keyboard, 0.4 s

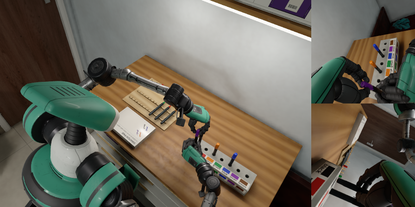R 182 850 524, 34 22 92, -93 -4 35, 8, tips 15 34 124, 24 56 125, 6 57 125, -11 43 56, -22 41 51. L 183 766 529, 3 100 -2, -100 3 1, 6, tips 15 -36 124, 23 -58 125, 6 -56 125, -10 -43 56, -22 -42 51. Base. Camera 970, 1 75 66, 100 -2 0

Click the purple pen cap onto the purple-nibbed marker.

R> x8 L> f2 x1 thumb -2 10 3 index 1 -8 2 middle 0 -2 1
